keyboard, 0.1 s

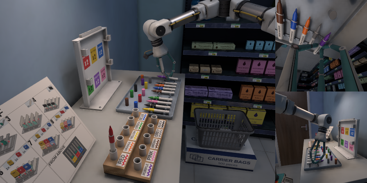R 163 447 1022, 33 94 7, 27 -17 95, 9, tips 0 -17 199, 5 5 198, -5 5 198. Base. Camera 487, -1 46 89, 100 3 0

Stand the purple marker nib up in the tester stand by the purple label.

> a5 r7 s16 k2 q2 j2 x9
